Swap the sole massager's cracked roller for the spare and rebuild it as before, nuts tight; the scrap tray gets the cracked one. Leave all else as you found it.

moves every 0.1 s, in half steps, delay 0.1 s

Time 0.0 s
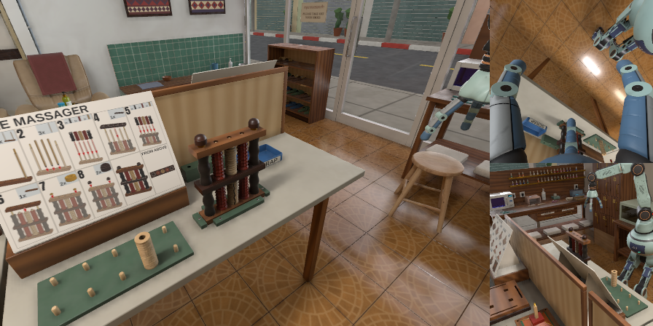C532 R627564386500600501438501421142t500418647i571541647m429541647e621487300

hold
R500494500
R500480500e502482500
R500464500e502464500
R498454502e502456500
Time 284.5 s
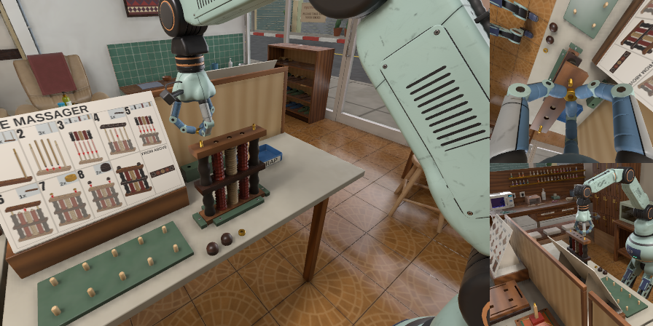C532 R471563392500600499441501581015t500484631i513507630m487507630e533489333

hold
Rt500504498m504498499
hold
hold
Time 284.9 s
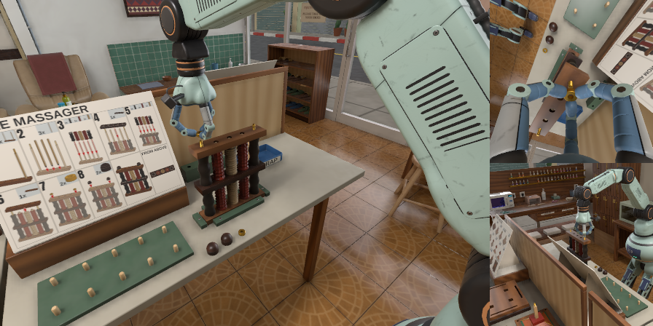C532 R471564392500600500440500580015t500484631i513508630m487508631e533488333

hold
R500502500
R500508498502500500500
R500510498504500501500t500503498m504498497
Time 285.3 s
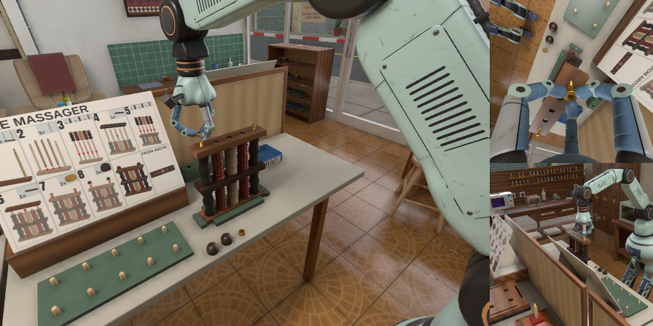C532 R471564392500600500440500580015t500484631i513508631m487508631e533488333

R500510498504500501500
R500510498504500499500
R498512498
R500508498
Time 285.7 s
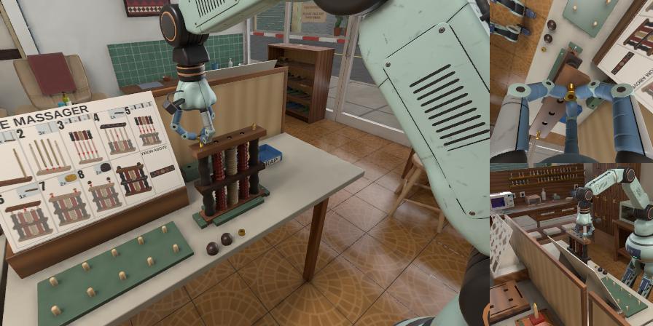C532 R471566392500600502440498580015t500484631i513508631m487508631e533488332

R502508500
R500508500
R500512500
R500512500
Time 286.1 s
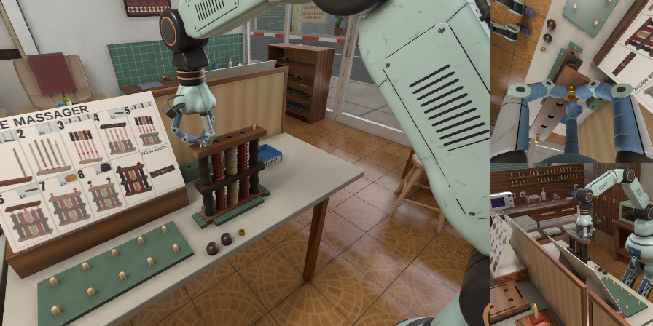C532 R471568391500600503440498580015t500484631i513508631m487508631e533488332

R500512500
R500510500i497498498m503498498
R500506500t500501499i499499499m501499499
R500502500t500499500i501500500m499501500
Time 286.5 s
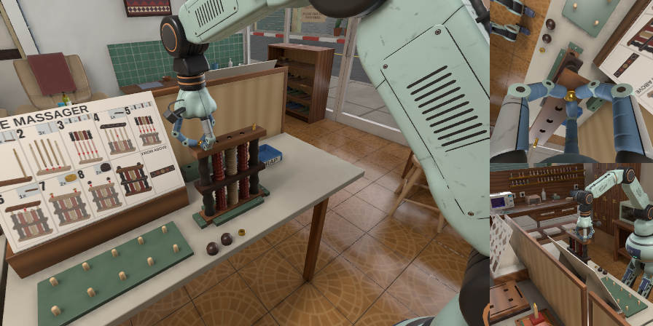C532 R471571391500600503440498580015t500484631i513508631m487508631e532488332

Rt500497500i503502500m497502500
Rt500495500i504502500m496502500
hold
Rm498501500
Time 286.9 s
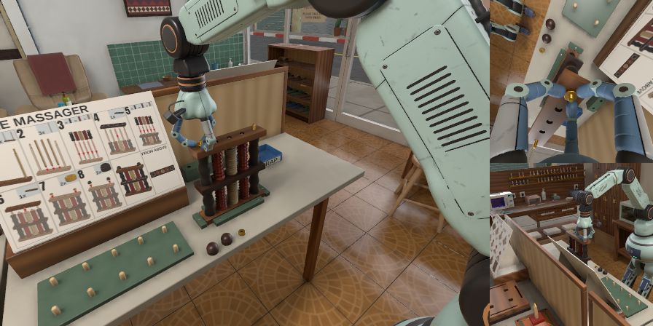C532 R471571391500600503440498580021t500481631i515509631m485510631e532488332

hold
hold
hold
R500476500
R502454498
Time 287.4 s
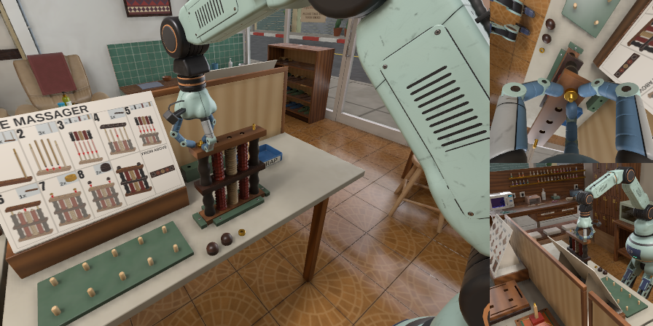C532 R471570391500600503440498580025t500478631i517510631m483510631e532488332

R509454493500502500500t500500501i501501501m499500501
R520472483500506500500
R538496468500508500500i502501501m498501501
R555522451498510500500t500499501
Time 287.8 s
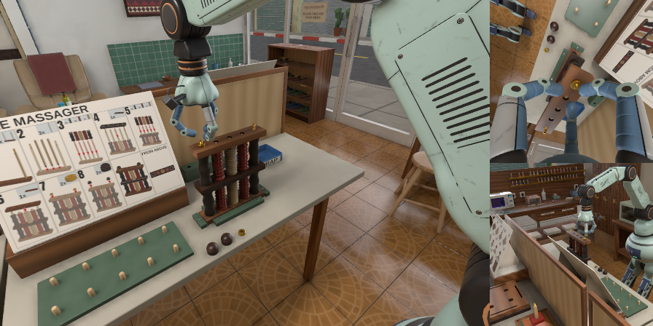C532 R474563389500600503443497582026t500478632i518511632m482510632e535485329

R568544443498512500500
R571558445498514500500i501500501
R559568461498512500500
R547580479498508500500
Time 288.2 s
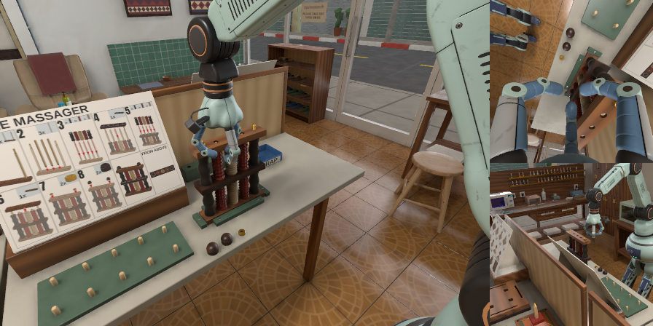C532 R488573377499600502450498587029t500477633i519511632m481511632e545477321

R531594491498506498500
R518606497500508498500
R510612500500510500500
R506612499498514500500
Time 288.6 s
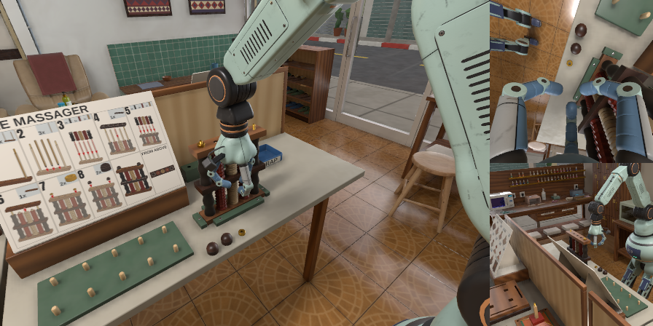C532 R494597376500600501456499590029t500477633i520511633m481511632e541481327

R504610499498514500500
R500602500500512502500
R500580500
R502554500500504500500
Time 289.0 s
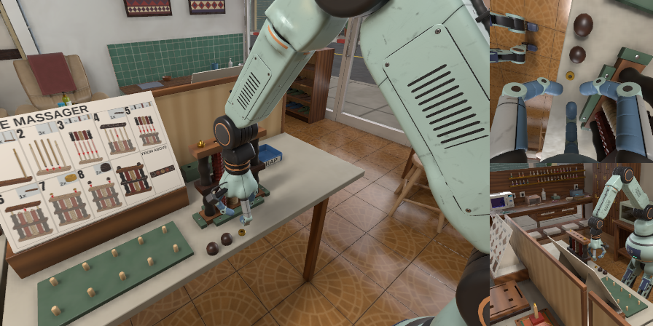C532 R495617376500600500464500593029t500477633i520511633m481511632e535488334

R502526500500502500500
R500508500
hold
hold
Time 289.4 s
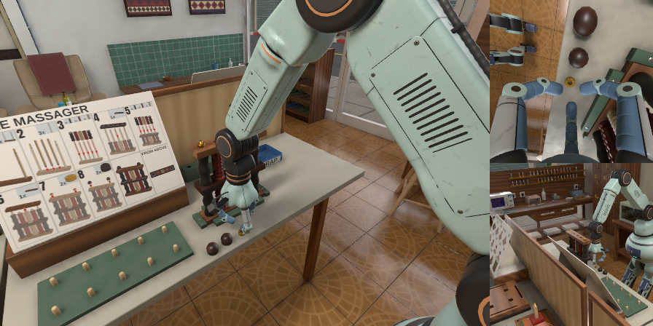C532 R495622376500600500465500594029t500477633i520511633m481511632e532492337

hold
R500520500
R500536500
R500538500
R502532500
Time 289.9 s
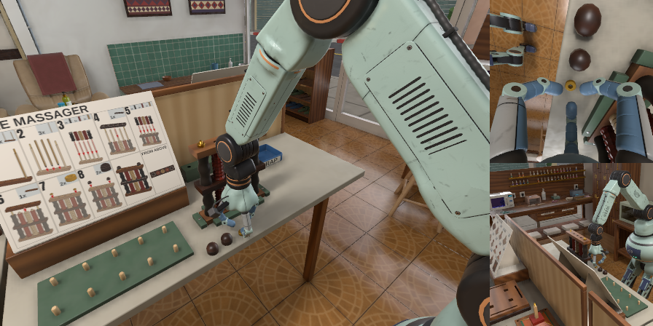C532 R495626376500600500465500594029t500477633i520511633m481511632e530494339

R502528500
R500522500
R498512500
hold
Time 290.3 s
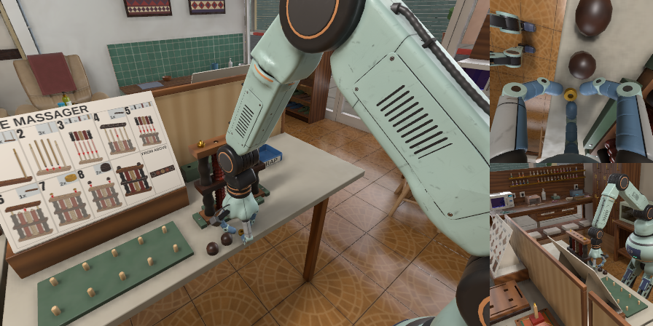C532 R495632376500600500465500594029t500478632i519510632m481511632e528498341

Ri500501501m500500501
hold
Rt500506501i495498501m504497501
Rt500501500i499500500m501500500
Rt500502498i496498498m503498498
Rt500504498i494497497m506497497
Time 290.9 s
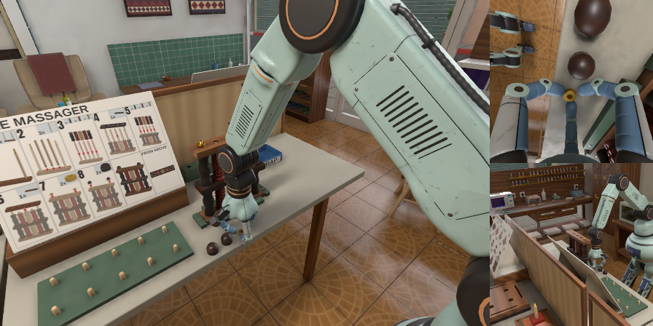C532 R495632376499600500465500594023t500481632i517510632m483510632e528498341

Rt500505498i493496497m507496497
hold
Rt500503499i496498498
Rm504497498
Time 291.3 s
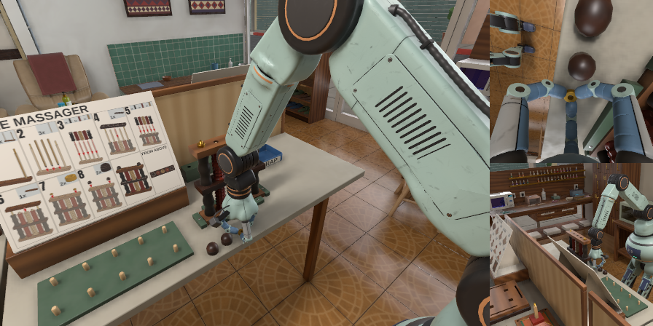C532 R495633376500600500465500594015t500484630i513507630m486508630e528498342

hold
R500500500
R500492500
R500482500
R500474500
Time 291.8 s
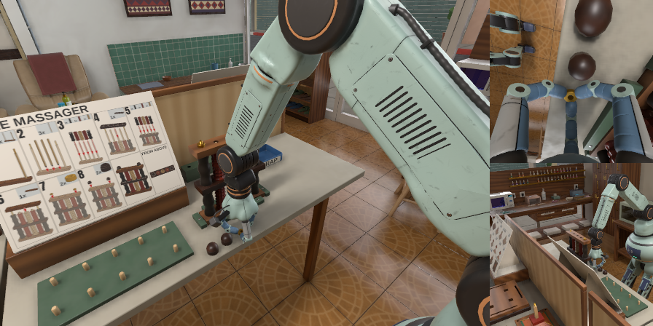C532 R495632376500600500465500594015t500484631i513507630m486508630e528498341

R500464500
R500442502500496498500
R501416504500492498500
R505396507500492500500
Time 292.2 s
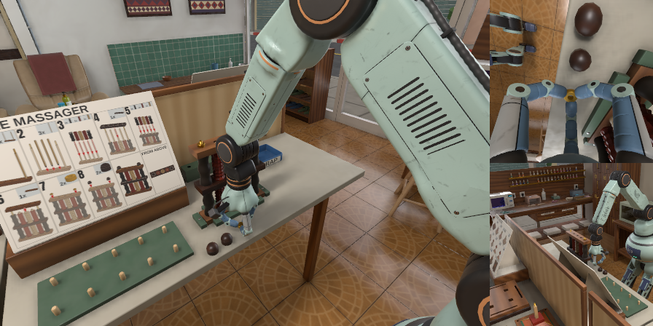C532 R495624376500600500464500593015t500484631i513507630m486508630e532492338

R510386513500490500500
R517384522500490500500
R525386531498492498500
R531392542498492498500
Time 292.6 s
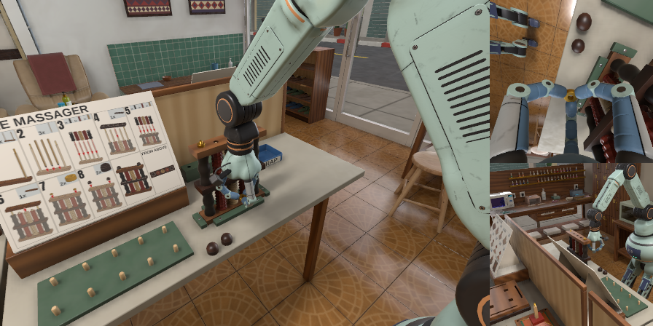C532 R497600378499600501457499590015t500484631i513507630m486508630e542482329

R532396554500490498500
R526404565500490498500
R517408572500490500500
R508412582500490500500
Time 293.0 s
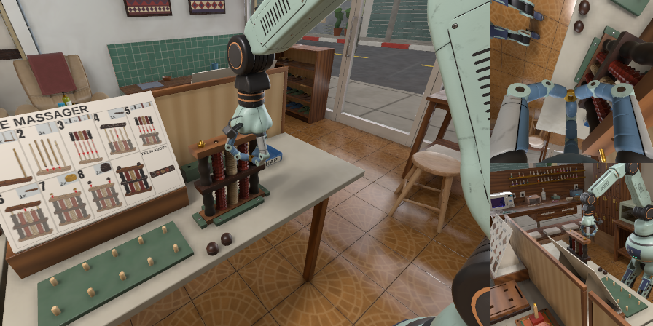C532 R504574391500600500450500587015t500484631i513507630m486508630e550477326

R503418587500490498500
R499434585500490498500
R497454577500490498500
R497488561500492500500
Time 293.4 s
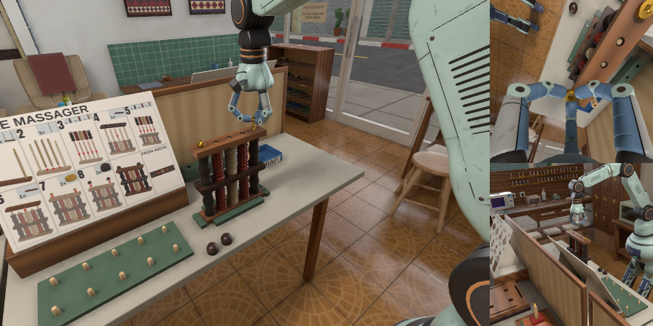C532 R505559407500600500445500583015t500484631i513507630m486508630e548481333

R498518541500494500500
R499536522502496500500
R499542508502496500500
R500528500t500503499i497499499
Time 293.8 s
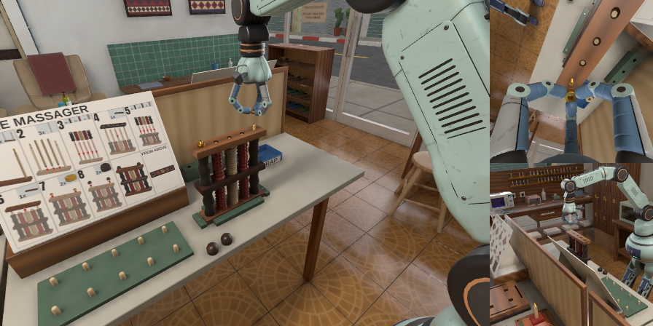C532 R505561416500600500440500580015t500484631i513507630m486508630e545488341

R500510500
hold
Ri496498498m505498497
hold
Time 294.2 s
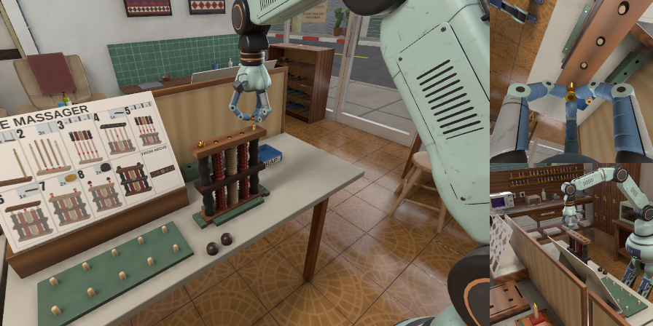C532 R505564416500600500440500580015t500484631i513507631m486508630e545488341

hold
hold
R500504500
R500508500502500502500
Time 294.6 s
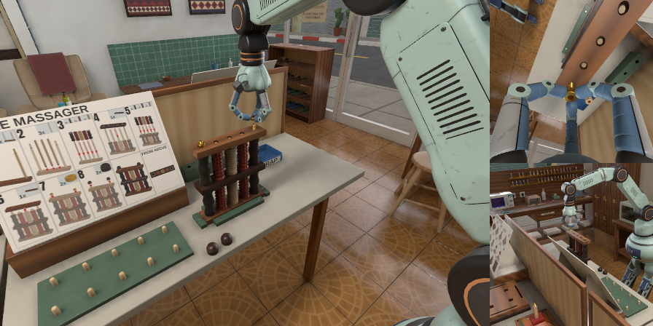C532 R505564416500600500440500580015t500484631i513507631m487508630e545488341

R500510500
R500510500
R500512502502500502500
R498512502t500503498
